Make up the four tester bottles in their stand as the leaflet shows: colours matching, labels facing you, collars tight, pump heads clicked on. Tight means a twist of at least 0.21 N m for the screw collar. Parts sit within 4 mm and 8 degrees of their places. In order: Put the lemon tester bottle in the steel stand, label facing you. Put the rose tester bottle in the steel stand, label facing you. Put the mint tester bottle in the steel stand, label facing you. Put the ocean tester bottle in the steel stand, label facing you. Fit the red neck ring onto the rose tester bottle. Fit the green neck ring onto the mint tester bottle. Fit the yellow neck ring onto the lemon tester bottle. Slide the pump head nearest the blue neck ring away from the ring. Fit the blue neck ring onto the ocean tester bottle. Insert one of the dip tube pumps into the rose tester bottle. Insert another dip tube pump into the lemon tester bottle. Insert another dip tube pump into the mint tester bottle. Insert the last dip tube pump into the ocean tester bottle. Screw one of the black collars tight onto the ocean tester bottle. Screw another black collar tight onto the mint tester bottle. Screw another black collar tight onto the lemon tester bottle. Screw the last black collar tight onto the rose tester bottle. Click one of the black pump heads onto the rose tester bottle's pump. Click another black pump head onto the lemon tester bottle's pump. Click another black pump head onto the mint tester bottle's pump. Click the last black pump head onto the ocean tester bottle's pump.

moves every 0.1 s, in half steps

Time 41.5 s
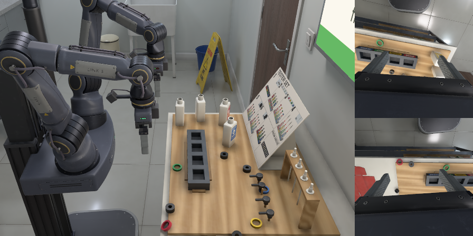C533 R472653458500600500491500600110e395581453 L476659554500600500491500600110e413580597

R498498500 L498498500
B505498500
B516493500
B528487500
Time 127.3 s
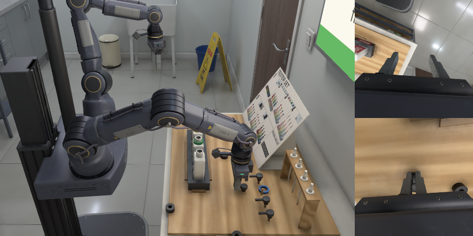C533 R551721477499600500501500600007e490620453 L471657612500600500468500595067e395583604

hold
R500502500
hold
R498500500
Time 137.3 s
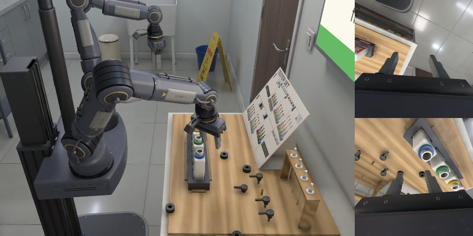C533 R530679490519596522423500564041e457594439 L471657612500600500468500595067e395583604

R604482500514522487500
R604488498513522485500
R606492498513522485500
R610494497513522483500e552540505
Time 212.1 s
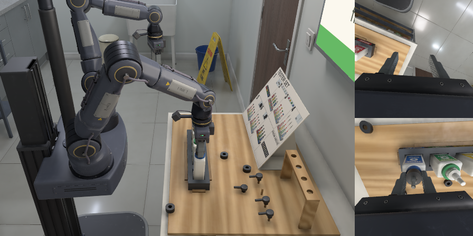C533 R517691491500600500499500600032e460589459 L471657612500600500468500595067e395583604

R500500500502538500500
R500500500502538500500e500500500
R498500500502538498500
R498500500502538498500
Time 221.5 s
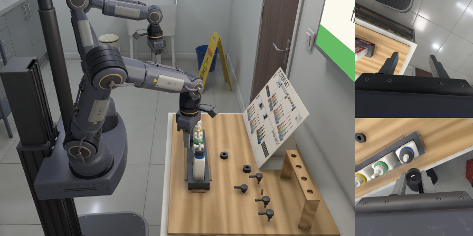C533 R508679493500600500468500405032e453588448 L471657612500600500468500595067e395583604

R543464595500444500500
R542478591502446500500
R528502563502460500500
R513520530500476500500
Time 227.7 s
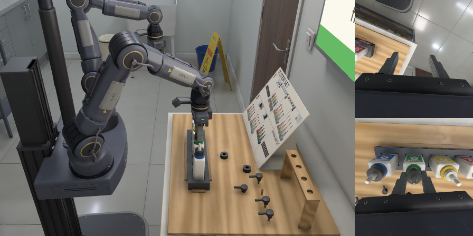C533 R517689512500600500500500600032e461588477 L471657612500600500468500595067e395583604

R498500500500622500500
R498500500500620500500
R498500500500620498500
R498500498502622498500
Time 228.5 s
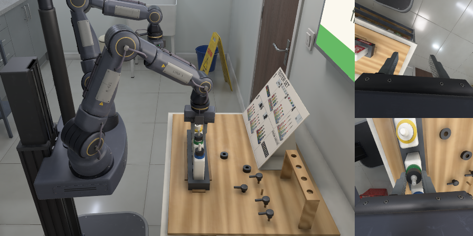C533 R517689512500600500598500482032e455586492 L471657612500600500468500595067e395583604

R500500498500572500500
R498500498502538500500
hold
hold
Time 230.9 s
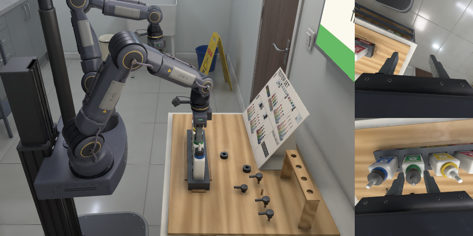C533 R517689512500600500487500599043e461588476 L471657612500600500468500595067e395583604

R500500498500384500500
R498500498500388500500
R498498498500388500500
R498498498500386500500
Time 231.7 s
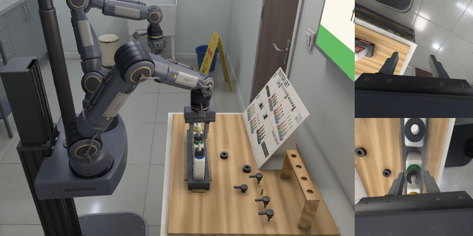C533 R517689512500600500402500480043e467592465 L471657612500600500468500595067e395583604

R498498500500384500500
R498498498500384500500
R498500498500386500500
R498500498500388500500
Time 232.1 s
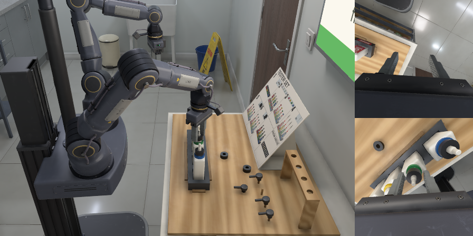C533 R517689512500600500450500413043e470595460 L471657612500600500468500595067e395583604

R498498500500388500500
R500498500500400500500
R500500498500422500500
R498500498502450500500
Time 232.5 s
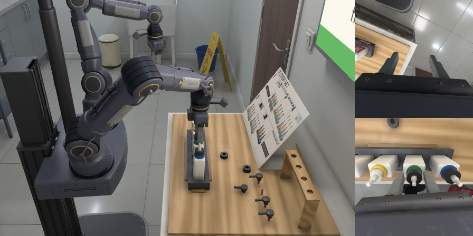C533 R517689512500600500514500401043e472598456 L471657612500600500468500595067e395583604

R498498498502478500500
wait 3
R498500498500500500477
hold
hold
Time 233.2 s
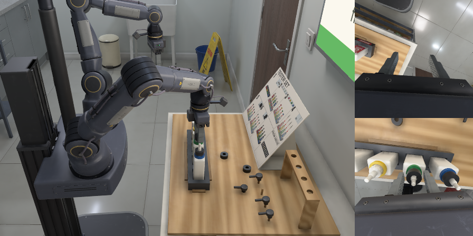C533 R517689512500600500519500402043e472598455 L471657612500600500468500595067e395583604

R498498500
hold
hold
R498498498500516500500
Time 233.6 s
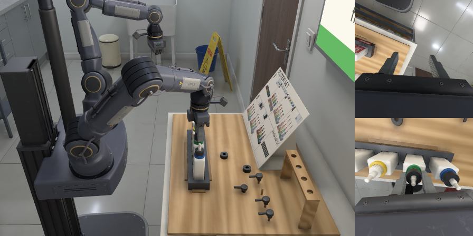C533 R517689512500600500519500402032e473598456 L471657612500600500468500595067e395583604

R498498498500542500500
R498498500500570500500
R498498500500598500500
R498500500500616500500
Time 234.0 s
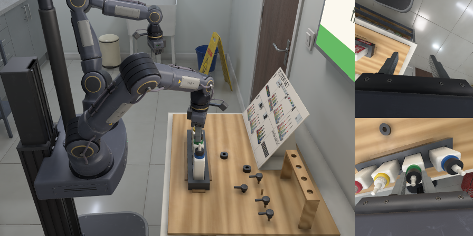C533 R517689512500600500472500404032e471596458 L471657612500600500468500595067e395583604

R498500498500622500500
R498498498500622500500
R498498498500620500500
R498498500500622500500
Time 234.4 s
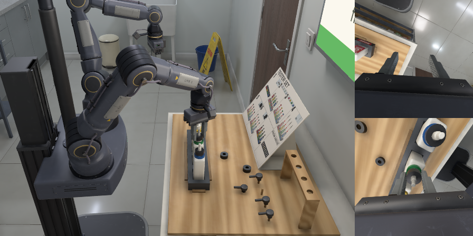C533 R517689512500600500408500460032e468593463 L471657612500600500468500595067e395583604

R498500500500622500500
R498500500500622500500
R498498498500622500500
R498498498500620500500
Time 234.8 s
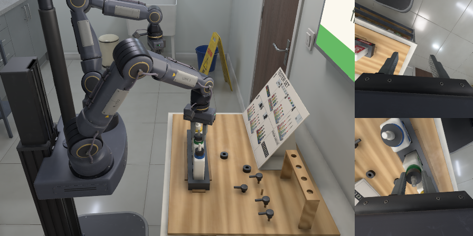C533 R517689512500600500411500546032e465590469 L471657612500600500468500595067e395583604

R498500498500620500500
R498500498500622500500
R498500498500622500500
R498498500500620500500
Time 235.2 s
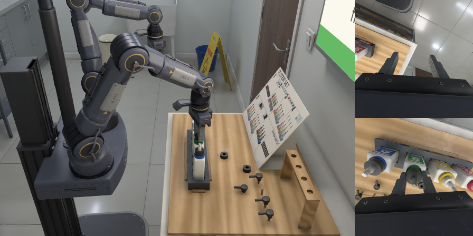C533 R517689512500600500480500598032e462588475 L471657612500600500468500595067e395583604

R498498500500622500500
R498498500500620500500
R498500498502618500500
R498500498502620498500
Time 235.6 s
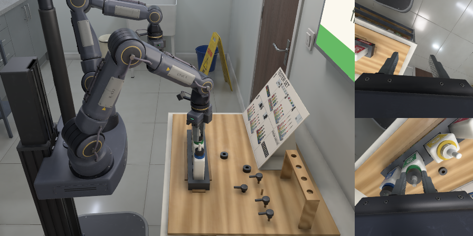C533 R517689512500600500563501578032e459587482 L471657612500600500468500595067e395583604

R498500498500622498500
R498498500500620500500
R500498500500620500500
R498498498500610500500
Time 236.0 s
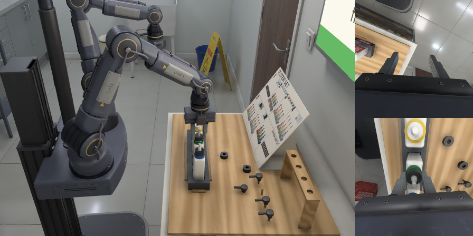C533 R517690512500600500600500500032e456587490 L471657612500600500468500595067e395583604

R498500498500584498500
R498500498502552498500
R498498498500524500500
hold
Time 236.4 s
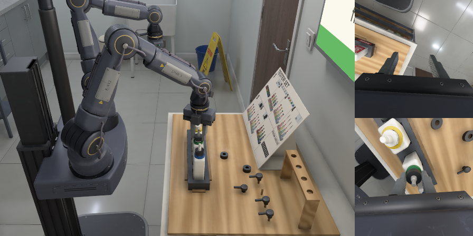C533 R517690512500600500591500459032e454587494 L471657612500600500468500595067e395583604

hold
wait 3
R497500497
hold
hold
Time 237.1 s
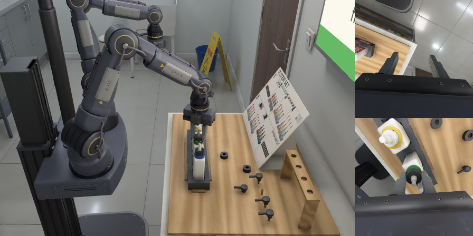C533 R517690512500600500591500459032e454587494 L471657612500600500468500595067e395583604

hold
R499498496500500500510
hold
hold
R498498498
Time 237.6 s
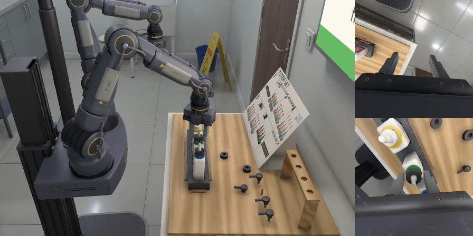C533 R517690512500600500591500459042e454587494 L471657612500600500468500595067e395583604

hold
hold
R498500498500486500500
R498500498500460500500
R498498498500428500500
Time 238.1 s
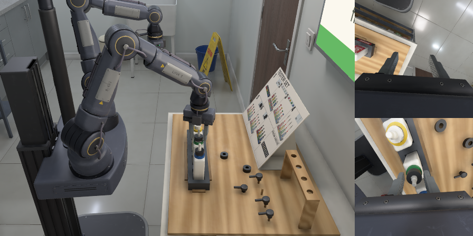C533 R517690512500600499597500478042e455586492 L471657612500600500468500595067e395583604

R500498498500400500500
R500498498500386500500
R500498498500382500500
R498498498500378500500
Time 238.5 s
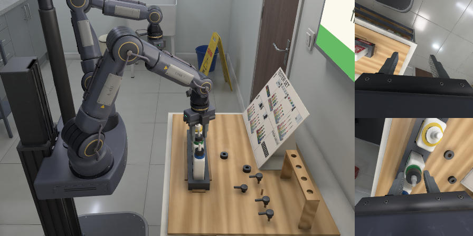C533 R517689512500600499582500557042e458586485 L471657612500600500468500595067e395583604

R498500498500380502500
R498500498500380502500
R498498498502382500500
R498498498502380500500
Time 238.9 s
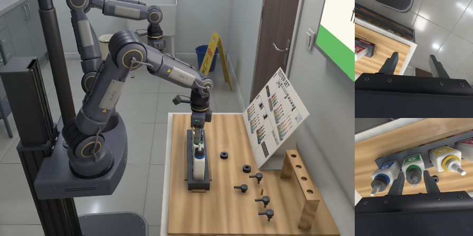C533 R517690512500600500509500600042e461587477 L471657612500600500468500595067e395583604

R498498498500380500500
R500498500500376500500
R500498498500380500500
R498500498500380500500
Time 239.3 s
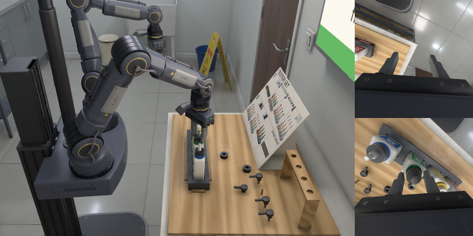C533 R517689512500600500428500569042e464589471 L471657612500600500468500595067e395583604

R498500498500378500500
R498500498500380500500
R498498498500378500500
R498498498500380500500
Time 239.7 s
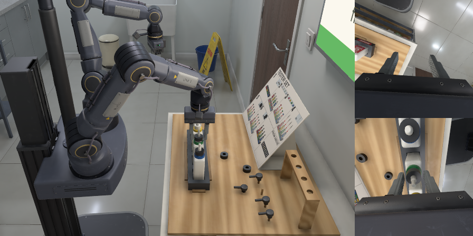C533 R517689512500600500401500489042e467592465 L471657612500600500468500595067e395583604

R498500498500378500500
R498500500500380500500
R498500500500380500500
R500498498500380500500
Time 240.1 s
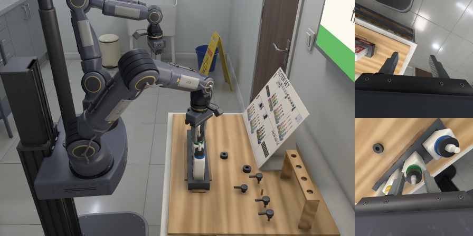C533 R517690512500600500445500416042e470595460 L471657612500600500468500595067e395583604

R498498498500378500500
R498498498502390500500
R498500498500414500500
R500500498500448500500
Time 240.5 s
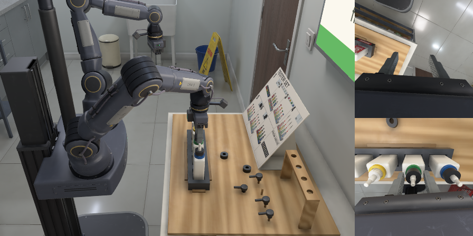C533 R517690511500600499514499401042e472598456 L471657612500600500468500595067e395583604

R498498500500476500500
hold
hold
hold
R500500498500502500477
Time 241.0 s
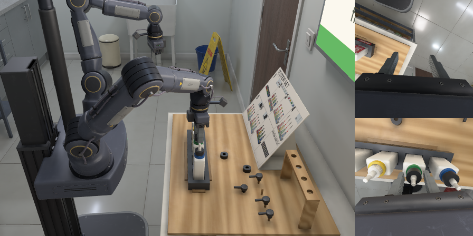C533 R517690512500600500519500402042e473598455 L471657612500600500468500595067e395583604

hold
hold
hold
hold
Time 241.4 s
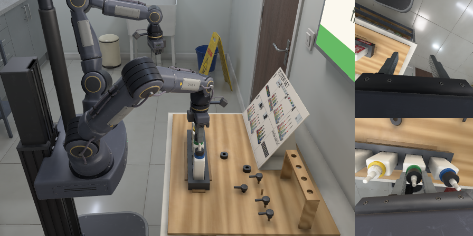C533 R517690511500600500519500402033e473598455 L471657612500600500468500595067e395583604

hold
hold
hold
R498498500502514500500
R498498500502538500500
